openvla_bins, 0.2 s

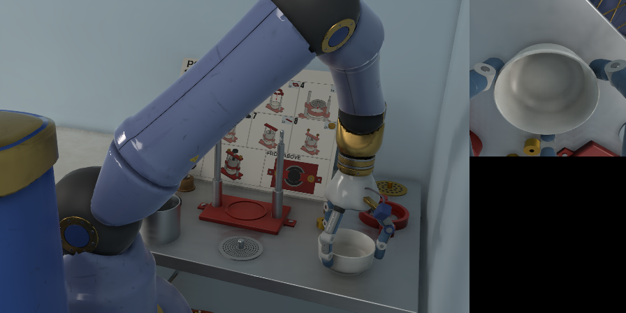R 196 161 897, -3 93 36, -98 -10 18, 95, tips 0 -57 147, 47 27 146, -47 27 146. Base. Camera 510, 3 -93 -37

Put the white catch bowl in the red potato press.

128 126 127 128 128 128 140 128 128 128 128 128 128 128 128 128 128 128 128
